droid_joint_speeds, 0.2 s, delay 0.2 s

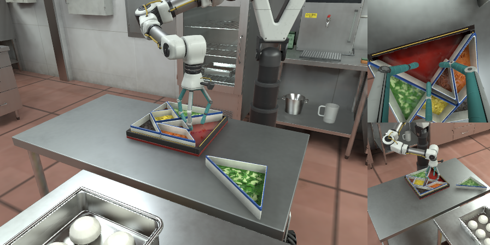R joints 29 70 -45 106 -112 81 -83, 401 -353 51, -1 0 -100, 39 -92 0, 65, tips 0 -39 200, 34 19 199, -34 20 199. Torso joints 447. Base. Camera 1389 -302 531, -90 -8 -44, -8 100 -1

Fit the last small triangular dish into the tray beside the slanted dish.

[0.00, 0.01, 0.00, -0.01, 0.01, -0.01, -0.01, 0.63, 0.000, 0.000, 0.000, 0.000, 0.000, 0.000, 0.000, 0.000, 0.000, 0.000, 0.000, 0.000, 0.00]
